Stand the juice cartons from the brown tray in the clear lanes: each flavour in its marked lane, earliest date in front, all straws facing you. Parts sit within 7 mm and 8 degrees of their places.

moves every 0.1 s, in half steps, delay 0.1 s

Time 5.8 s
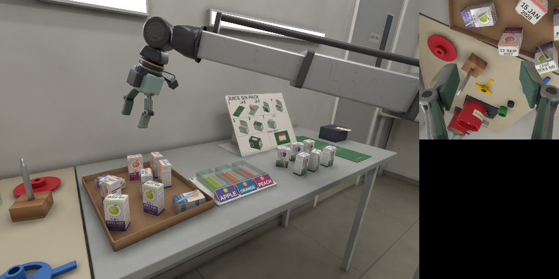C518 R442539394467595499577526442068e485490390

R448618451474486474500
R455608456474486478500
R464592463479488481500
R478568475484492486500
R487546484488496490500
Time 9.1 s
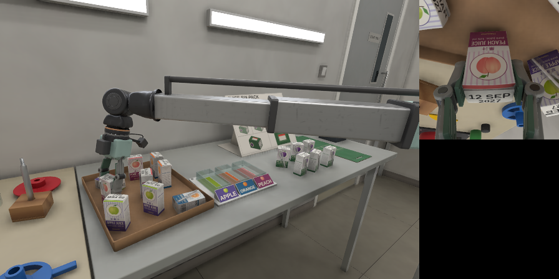C518 R430575381484597480586503449046e464520388

R542392526529482532500
R564398537534478535500
R584414546535476533500
R599432554537474531500
R608448559538470525500
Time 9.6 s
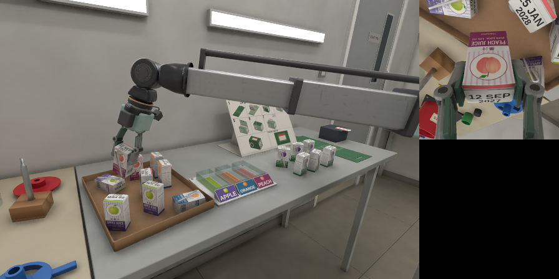C518 R444555389463593498588535468046e489505386

R614460560538466521500
R616472561536462511500
R619482563533460501500
R619488563527458490500
R620492561519456481500
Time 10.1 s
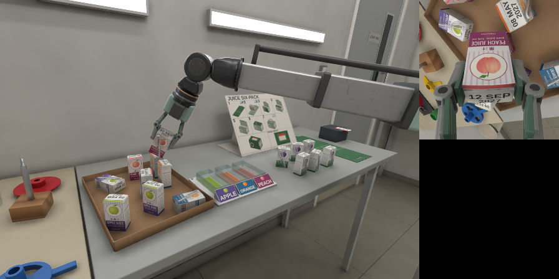C518 R469549402455589509589545504046e519502391

R622498560510456472500
R622502560503458467500
R622506558494462462500
R624506558490464459500
R624510558484466458500
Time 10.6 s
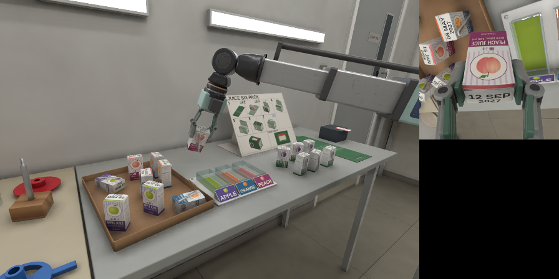C518 R495549415475597500592523533046e533498407

R624514560482468458500
R622520558478470459500
R620526559478472459500
R616536555479476465500
R609548552482482472500
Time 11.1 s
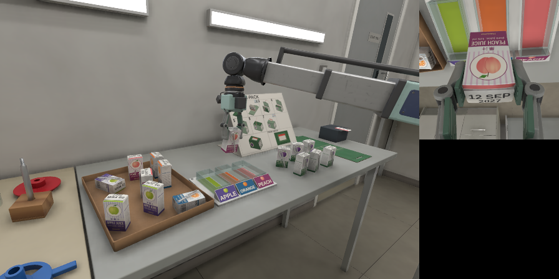C518 R521554427506598483586504551046e540502426

R587558541487490484500
R561560531495496491500
R535552517
R515538508
R505520503
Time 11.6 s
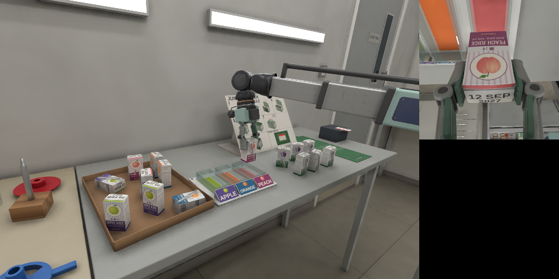C518 R535565434514597478584500555046e548513433

R500508500
hold
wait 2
R500506500
R500512500
R500524500
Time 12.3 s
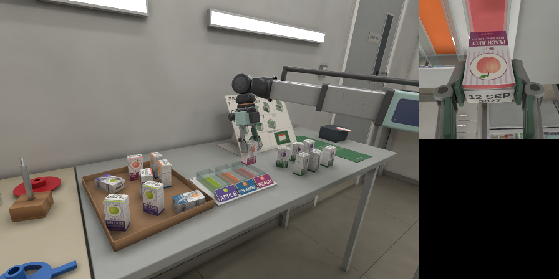C518 R535567434514597479584500555046e548514433

R500534500
R500540500
R500542500
R500536500
R500530500
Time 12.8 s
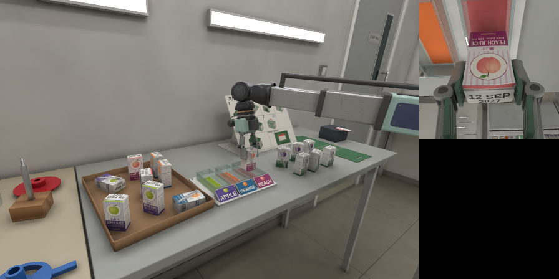C518 R534574434514597479584500555046e548520433

R500520500
R500512500
R500506500
hold
hold
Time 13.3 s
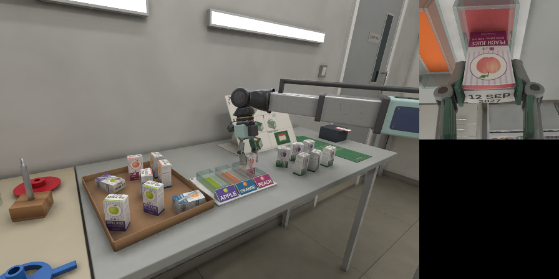C518 R535578434514597479584500555046e548524433

hold
R500500500500500500522
hold
hold
hold
hold
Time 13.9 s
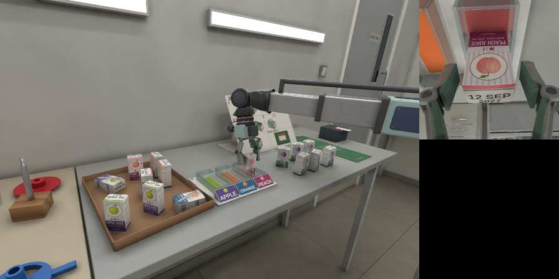C518 R535578434514597479584500555068e548524433

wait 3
R500484500
R500464500500502502500
R498430500505508507500
R494404499512516514491
R481388493520530525500
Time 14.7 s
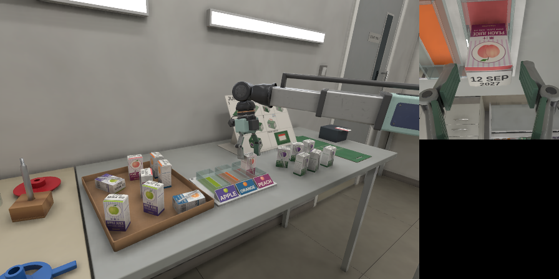C518 R534569434510598481586502551068e550515432

R463384485525544535500
R437398473525554543500
R415418462521560545500
R396444451515564544500
R385464447509566543500
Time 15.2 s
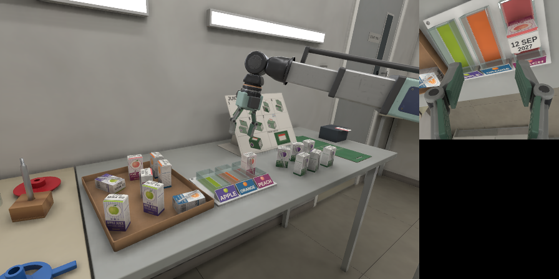C518 R521548428478598500596522517059e555498417

R380484443500566542500
R380498443492566542500
R380510443483568535500
R380518441476568530500
R382524441469568521500
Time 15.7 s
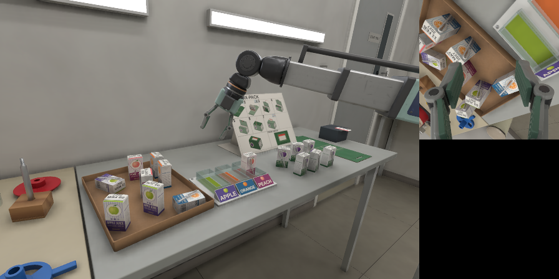C518 R495547416456589512583546468059e544501401

R384528441463568512500
R386530442458566502500
R386534442455562495500
R390538444453560485500
R395542445452556479500
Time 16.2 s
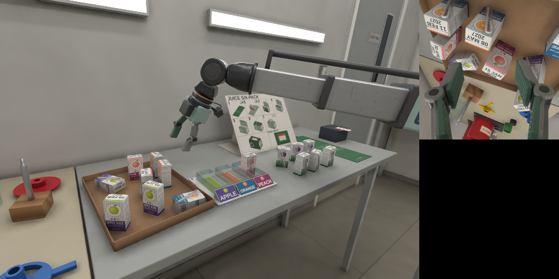C518 R470554403459591506555530422059e518505394

R408546451458550476500
R427546460466540475500
R454538475477528479500
R474530486484518486500
hold
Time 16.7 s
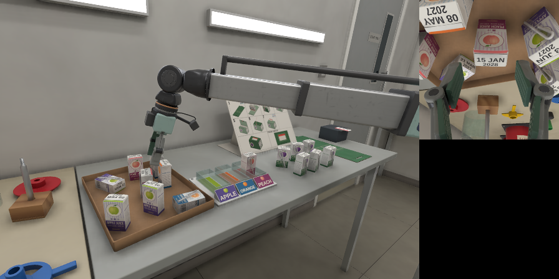C518 R456563395475596493533502406059e494510394

R496508499
hold
R500500500
hold
hold
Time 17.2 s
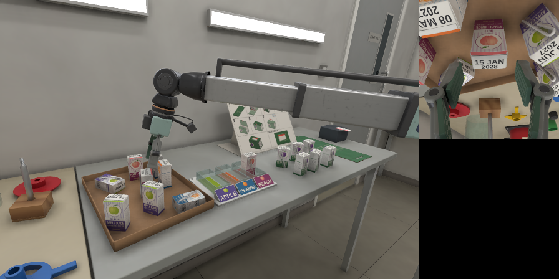C518 R455564395475597492532500405059e494511394

hold
R496512501
R492526499
R488548498
R483562494
R483566494
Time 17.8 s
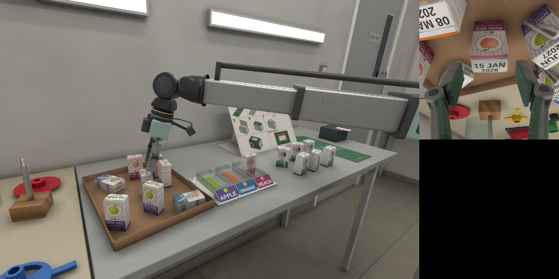C518 R454569395475597492532500405059e492517394

R485558494
R490542498
R493528497
hold
hold
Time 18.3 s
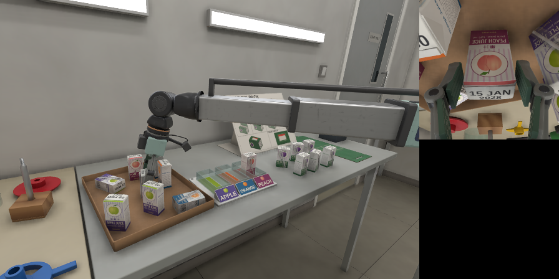C518 R451579394475597492532500405059e490525393

hold
R500500500500500500485
hold
hold
hold
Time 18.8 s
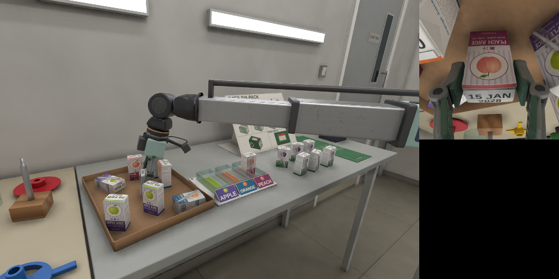C518 R451579394475597492532500405046e490525393

hold
R500500500500500500497
hold
hold
R500486500
R500466500
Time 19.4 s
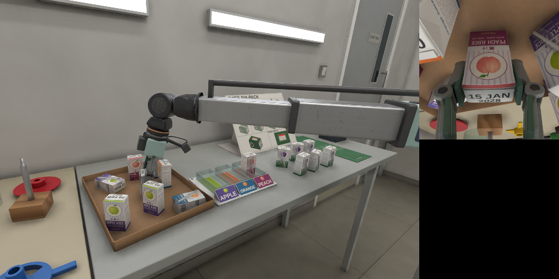C518 R451579394475597492532500405046e490524393

R502430502500490500500
R507400503500476500500
R522380513500458500500
R538378523500444500500
R563392539500438500500
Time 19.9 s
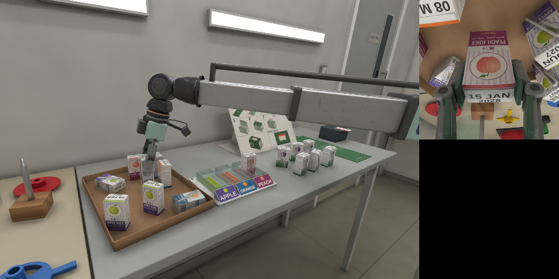C518 R453562395477597488546501411046e491507397

R582410550500434500500
R598432558498434500500
R609450564498434498500
R613466568500434498500
R616480569500432500500
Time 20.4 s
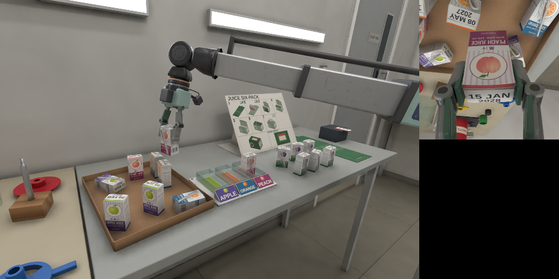C518 R472545406485596478582500443046e506494413

R616490571500432500500
R618498573500432500500
R618504573500434498500
R618506573500434500500
R618510573500434500500
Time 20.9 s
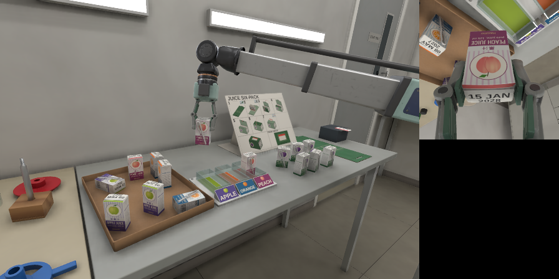C518 R497544422497596474599500490046e523494428

R618512571500432500500
R616520570500432498500
R611526568500434498500
R592532557500444498500
R569534542500456500500
